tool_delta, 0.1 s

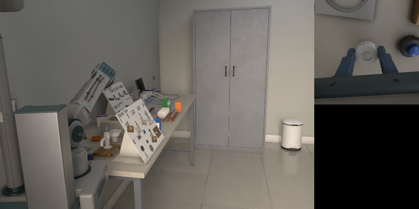R -485 610 1578, 0 100 -1, 99 0 -17, 41. Base. Camera 654, -1 22 97, 100 4 0

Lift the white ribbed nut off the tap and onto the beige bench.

R501501517501501521488 B500500500
